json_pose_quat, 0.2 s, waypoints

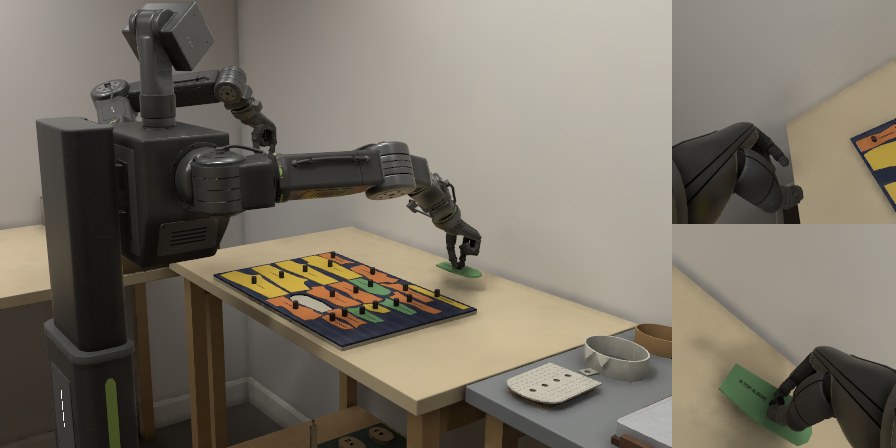R 711 -123 904, 1 0 -100, 100 -8 1, 4, tips 12 24 105, 14 45 106, 5 37 60, -8 34 54, -18 33 49. L 458 321 1120, 0 0 -100, -96 -30 0, 16, tips 12 -20 104, 12 -59 106, 6 -37 63, -8 -34 55, -18 -33 50. Base. Camera -525 -1407 1432, 55 80 -24, 82 -57 0
{"right": {"position": [0.711, -0.123, 0.904], "rotation": [0.003, 0.736, 0.677, 0.001], "gripper": 0.004, "thumb": [0.012, 0.024, 0.105], "index": [0.014, 0.045, 0.106], "middle": [0.005, 0.037, 0.060], "ring": [-0.008, 0.034, 0.054], "little": [-0.018, 0.033, 0.049]}, "left": {"position": [0.458, 0.321, 1.120], "rotation": [0.003, 0.805, -0.593, 0.000], "gripper": 0.016, "thumb": [0.012, -0.020, 0.104], "index": [0.012, -0.059, 0.106], "middle": [0.006, -0.037, 0.063], "ring": [-0.008, -0.034, 0.055], "little": [-0.018, -0.033, 0.050]}, "base": [0.000, 0.000, 0.000]}

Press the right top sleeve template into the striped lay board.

{"right": {"position": [0.675, -0.117, 0.920], "rotation": [0.001, 0.622, 0.783, 0.002], "gripper": 0.000, "thumb": [0.013, 0.029, 0.104], "index": [0.014, 0.044, 0.105]}, "left": {"position": [0.458, 0.320, 1.121], "thumb": [0.012, -0.019, 0.105], "little": [-0.017, -0.033, 0.049]}}
